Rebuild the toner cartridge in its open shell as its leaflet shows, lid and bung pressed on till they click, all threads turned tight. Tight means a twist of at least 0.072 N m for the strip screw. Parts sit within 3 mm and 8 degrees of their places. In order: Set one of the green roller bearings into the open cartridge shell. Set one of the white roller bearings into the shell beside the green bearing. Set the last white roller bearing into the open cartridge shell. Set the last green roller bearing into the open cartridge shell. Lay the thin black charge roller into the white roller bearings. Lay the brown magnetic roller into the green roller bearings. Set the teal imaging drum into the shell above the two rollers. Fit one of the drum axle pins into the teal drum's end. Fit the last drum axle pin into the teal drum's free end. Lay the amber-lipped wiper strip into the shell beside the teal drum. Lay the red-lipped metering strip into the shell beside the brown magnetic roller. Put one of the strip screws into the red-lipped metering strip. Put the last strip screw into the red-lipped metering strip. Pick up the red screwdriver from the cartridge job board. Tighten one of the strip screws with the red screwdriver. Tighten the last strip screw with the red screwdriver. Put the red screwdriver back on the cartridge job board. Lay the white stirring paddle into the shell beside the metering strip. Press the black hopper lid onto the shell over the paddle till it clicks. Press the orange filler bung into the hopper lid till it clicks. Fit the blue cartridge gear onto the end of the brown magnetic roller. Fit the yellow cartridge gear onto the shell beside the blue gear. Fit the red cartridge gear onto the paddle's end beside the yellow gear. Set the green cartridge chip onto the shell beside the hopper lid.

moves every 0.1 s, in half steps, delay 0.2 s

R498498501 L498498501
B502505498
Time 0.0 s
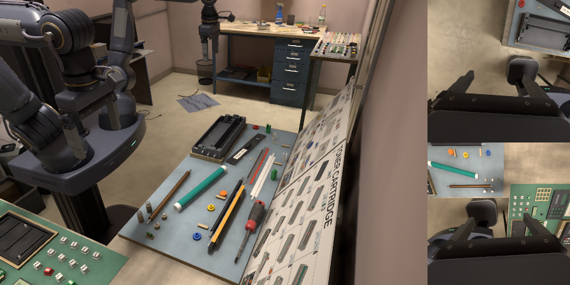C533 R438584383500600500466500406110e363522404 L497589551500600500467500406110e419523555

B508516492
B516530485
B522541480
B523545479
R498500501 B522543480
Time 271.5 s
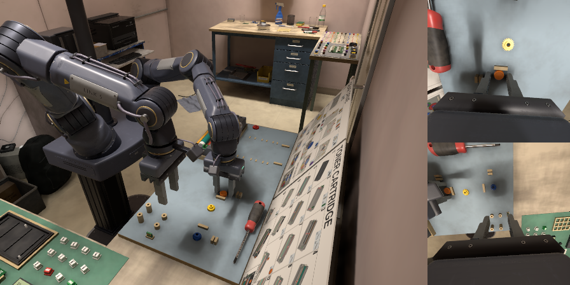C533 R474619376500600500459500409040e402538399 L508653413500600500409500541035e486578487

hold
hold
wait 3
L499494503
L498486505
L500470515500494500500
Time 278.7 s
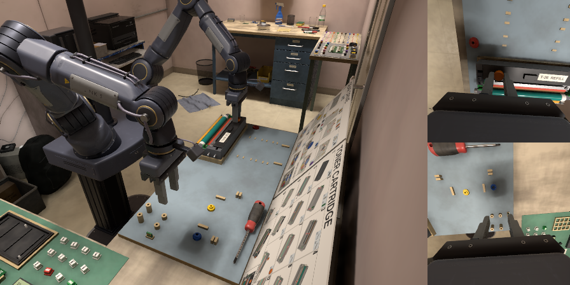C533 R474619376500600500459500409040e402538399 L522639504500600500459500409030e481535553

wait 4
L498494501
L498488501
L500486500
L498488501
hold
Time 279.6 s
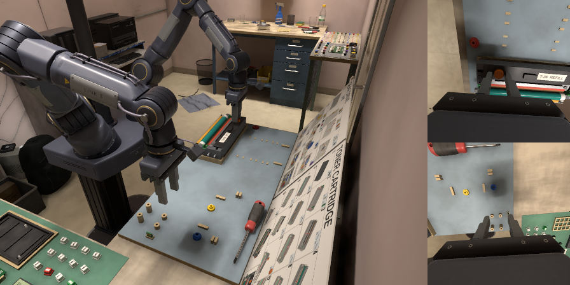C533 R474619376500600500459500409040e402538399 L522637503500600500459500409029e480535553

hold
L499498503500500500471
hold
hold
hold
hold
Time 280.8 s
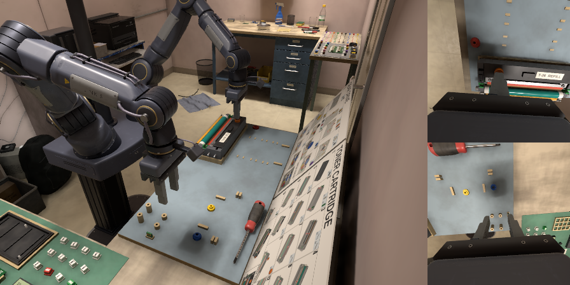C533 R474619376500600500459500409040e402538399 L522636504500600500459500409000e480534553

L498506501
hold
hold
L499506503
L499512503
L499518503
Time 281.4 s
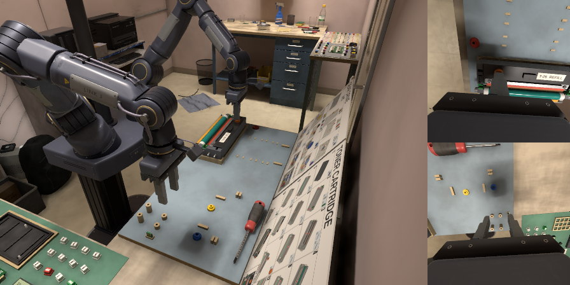C533 R474619376500600500459500409040e402538399 L522638503500600500459500409000e480535553

L499524503
L499528503
L499528503
hold
hold
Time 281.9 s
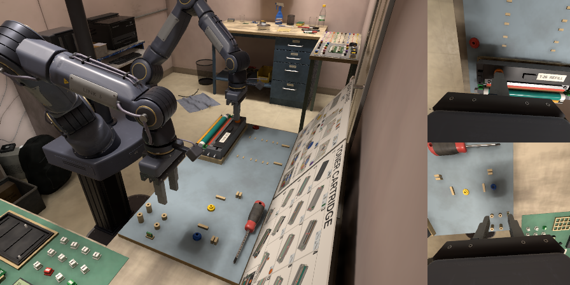C533 R473619376500600500459500409040e402538399 L522638503501600500459500409000e481535553

L497520503
L497512503
L496506502
L498502501
hold
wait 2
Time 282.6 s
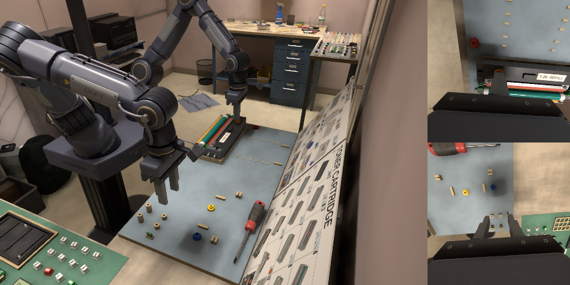C533 R474619376500600500459500409040e402538399 L522638503500600500459500409000e480535553

R504506500497490503486 L498496501
R510516498491478508500 L499488503
R518524496485462515500 L503470507
R524528494480446524500 L511452519
R527528492477434532500 L530444544
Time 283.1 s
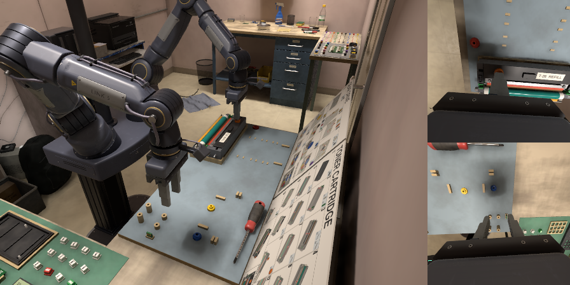C533 R476622376494600493474492404032e407540398 L523635504500600500459500409000e479534554

R529528492478426540500 L548444570
R530530493482424547500 L561456589
R527534492484426553500 L564470590
R523544492487430556500 L556478578
R519552494492436556500 L543482562
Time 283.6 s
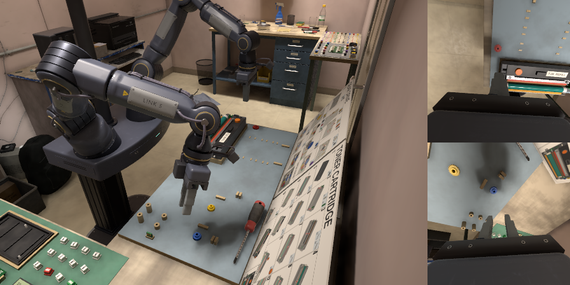C533 R484631373470589465544480412026e428550399 L536623521500600499459499409000e475533561

R513552494496452545500 L527486541
R505546496498472529500e542548506 L514490522
R501534497498486514500e523534498 L507492510
R497524499
R498512501
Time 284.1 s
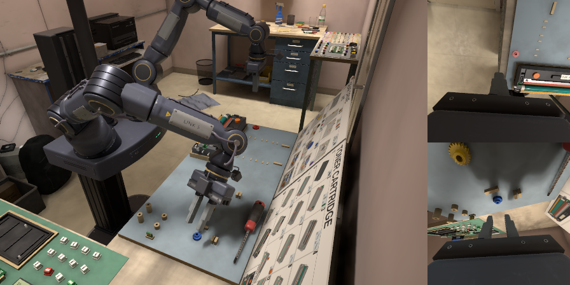C533 R487643372458574448577500437026e443563402 L544619531500600499459499409000e476534563

R498506501
R498502501
hold
hold
hold
hold
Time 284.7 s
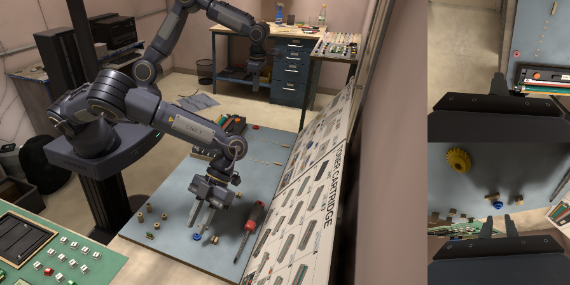C533 R487646372458574448577499437026e443564402 L544619531500600500459500409000e477534563

hold
hold
R497500497
hold
hold
R498498501
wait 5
R501510502
R502522504503500501500
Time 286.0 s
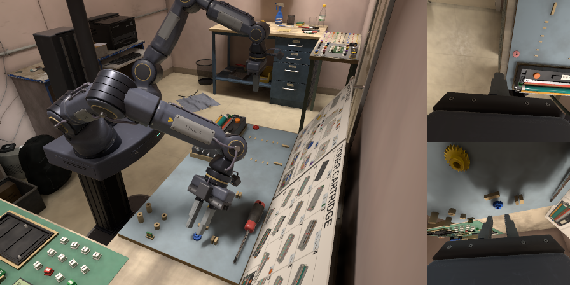C533 R487646372458574448577499437026e443564402 L544619531500600500459500409000e477534563

R501526502
R498520501
R498510501
hold
hold
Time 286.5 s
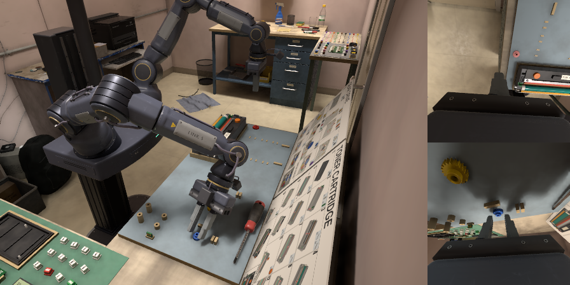C533 R488651372457574449577501437026e445567402 L544619531500600500459500409000e477534563

R498498501500500500474
hold
hold
hold
hold
hold
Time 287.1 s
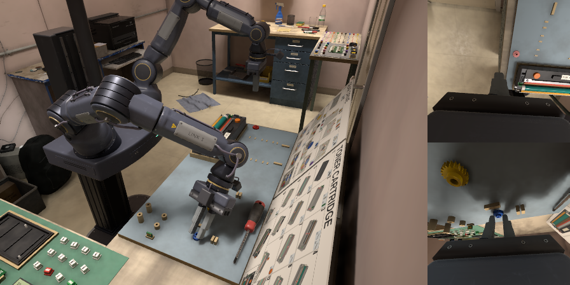C533 R488651372457574448577501437012e445567402 L544619531500600500459500409000e477534563

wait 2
R497492499
R497486503502500499500
R498474521511502495500
R500464544525506493500
R501458581547512488500
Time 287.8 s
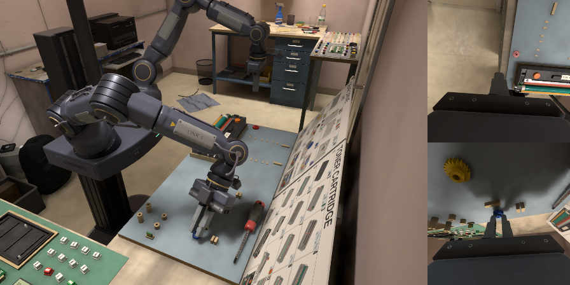C533 R488648374458577451577502436012e443565402 L544619531500600500459500409000e477534563

R501462617567516484500
R501464642580518482500e455494463
R502468654586520482500
R503472660589520483500
R505474660589520485500
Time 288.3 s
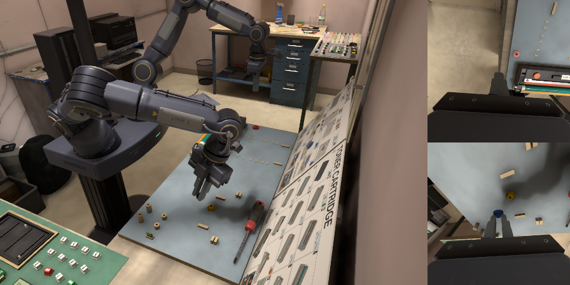C533 R489639405468594509570530436012e433560395 L544619531500600500459500409000e477534563

R506482653588520487500
R505488640587518488500e478582446
R504498609575516491500
R503506575559512494500
R501512541535508495500
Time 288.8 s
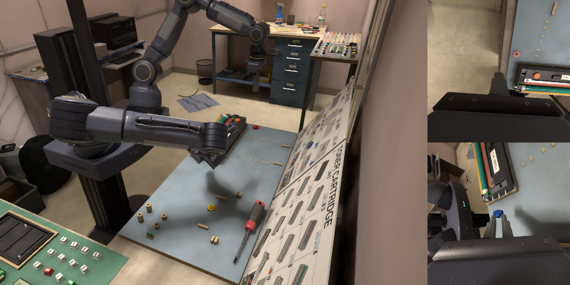C533 R491635442486563577567563461012e426576383 L544619531500600500459500409000e476534563

R497516519516504497500
R499514507
R499510503
R498504501
hold
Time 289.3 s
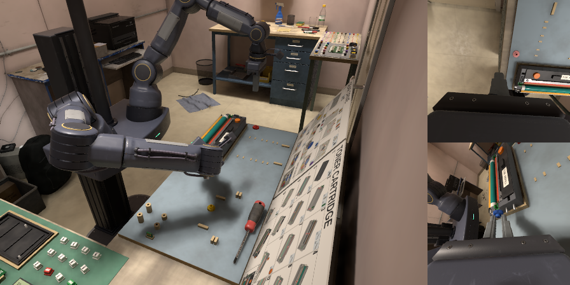C533 R492638448490549586568567470012e425585380 L544619531500600500459500409000e476534563

hold
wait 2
R491506504
R484516509
R477528512
R473532514
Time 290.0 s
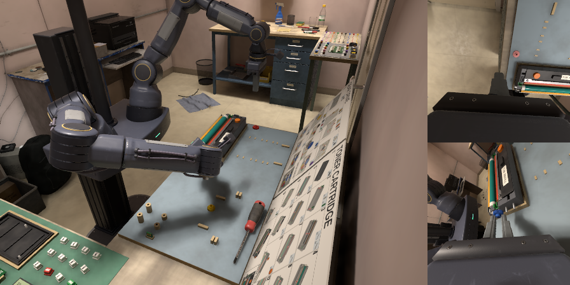C533 R490640449490550586568567470012e424585379 L544619531500600500459500409000e476534563

R480524513
R490514513
R496506511
R500500509
R501498508
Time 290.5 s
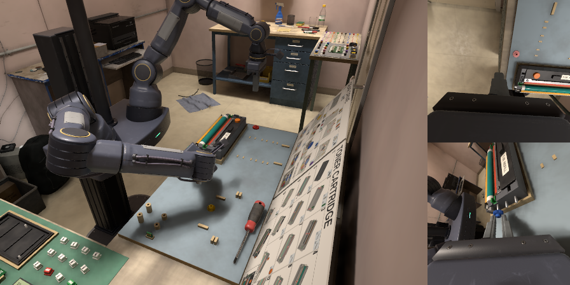C533 R486646452490549586568567470012e423587378 L544619531500600500459500409000e476534563

R504498509
R501498508
R500498504
hold
hold
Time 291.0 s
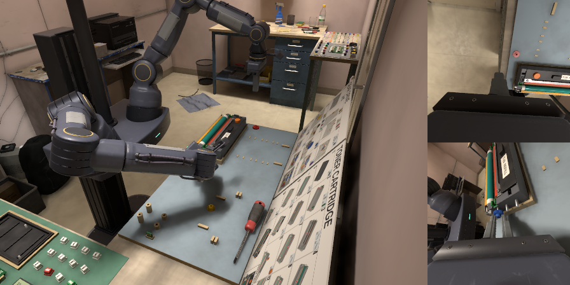C533 R487646454490550586568567469012e425587379 L544619531500600500459500409000e476534563

R500500504
R501500508
R503498512
R504498514
R503498512
hold
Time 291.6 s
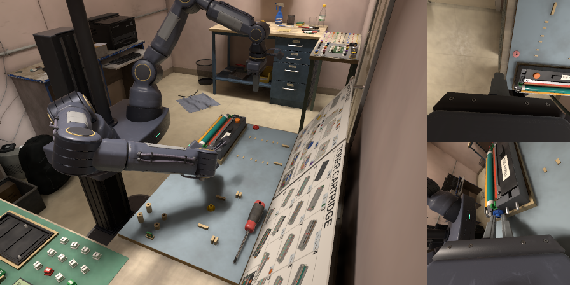C533 R488646456490550586568567470012e426587379 L544619531500600500459500409000e476534563

R501498506
hold
hold
R499498503500502500510
R498498501500502500504
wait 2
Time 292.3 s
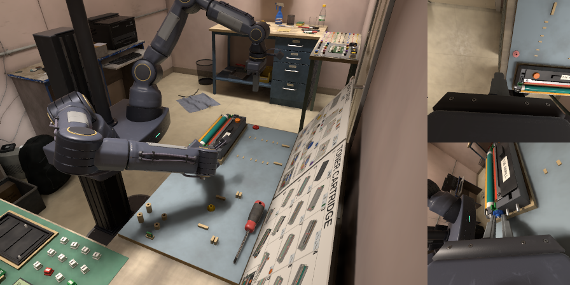C533 R488646457490550586567567469021e426587380 L544619531500600500459500409000e476534563

hold
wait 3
R498496495
R499492487500500500510
R502484471497498499500
R505480452489496500500
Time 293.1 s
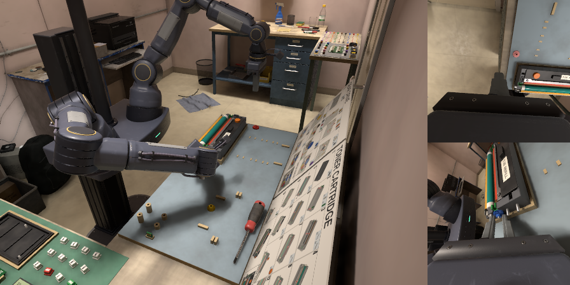C533 R488645456490550586567567469016e426587379 L544619531500600500459500409000e476534563

R509484426459492507500
R512490403429484512500
R514490393412480514500e550408570
R515492391407478517500e558430577
R514496393408478519500
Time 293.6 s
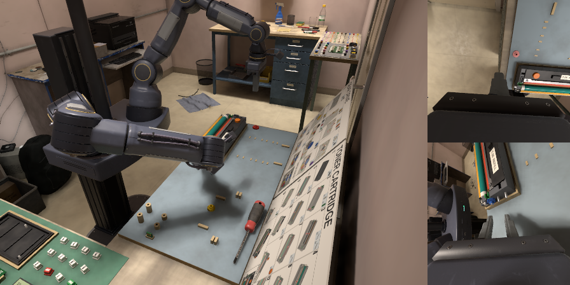C533 R491641434477581555567554449026e431569389 L544619531500600500459500409000e476534563

R515496391404478520500
R514498398407478521500
R515498404408476523500
R512506418415478524500
R510512432425482522500
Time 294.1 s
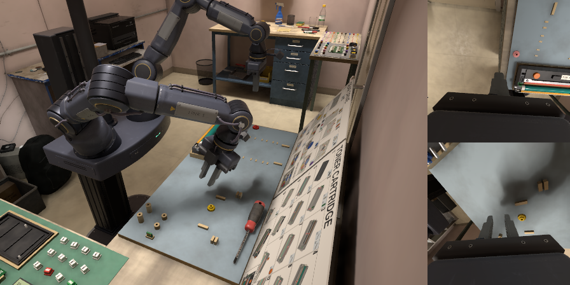C533 R495641409458589482571520433026e448562410 L544619531500600500459500409000e476534563

R505516461452488515500
R501518482476494506500e520528515
R498514495 L496498500
R497508499
R498504501
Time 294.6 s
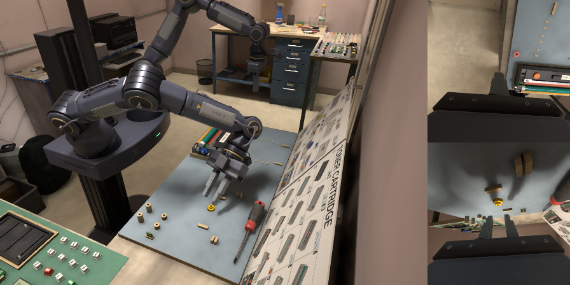C533 R497644397451564441577500436026e457569419 L544619532500600500459500409000e476534563

hold
hold
hold
hold
R497504499
R498512501
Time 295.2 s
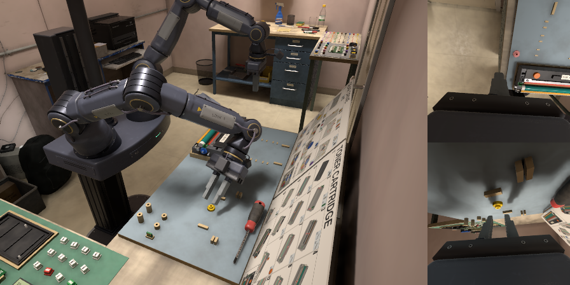C533 R497645397451564441577500437026e458569420 L544619532500600500459500409000e476534563

R498518501
R498520501
R497518499
R497510499
R498504501
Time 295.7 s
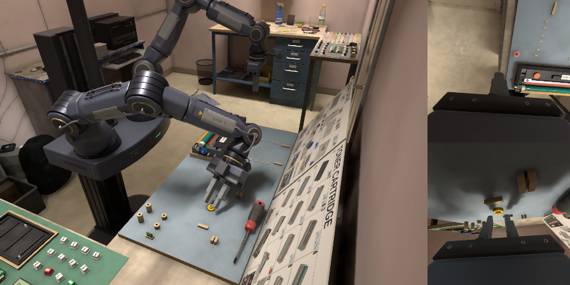C533 R497650397451564441577500436026e459572420 L544619532500600500459500409000e476534563

hold
R498500501503498501474
hold
R497498499500500500500
hold
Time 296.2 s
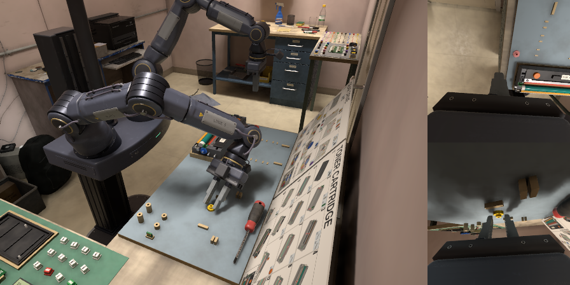C533 R497651397452564441578501437022e459572420 L544619532500600500459500409000e476534563

hold
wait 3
R497492499
R497484503504500498500
R497470519517504495500
R496460537535508491500
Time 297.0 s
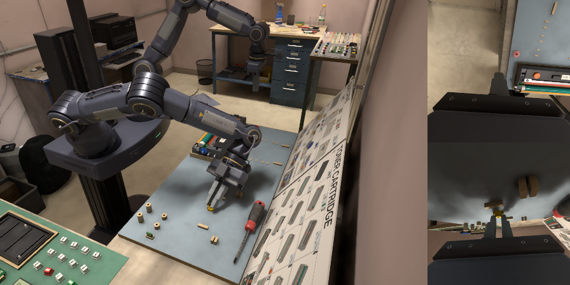C533 R497650397451564441578500437011e458571419 L544619532500600500459500409000e476534563

R494456566563514485500
R493460593586520482500
R494464610597522481500e445494424
R495470613598522483500
R496478611598522483500
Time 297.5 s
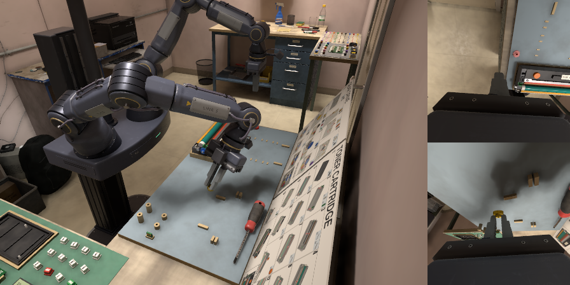C533 R496640414457589487572525435011e446563407 L543619532500600500459500409000e476534563

R497484606597522486500
R498494595593522488500
R498506575581520491500
R499514546556514493500e480580454
R498518521527506497500
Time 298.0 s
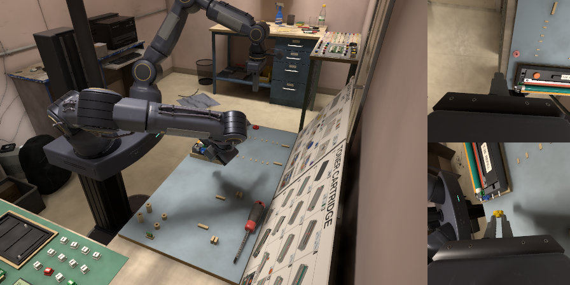C533 R496636441475570567568562460011e435577388 L543619532500600500459500409000e476534563

R499514507
R497510503502500499500
hold
hold
hold
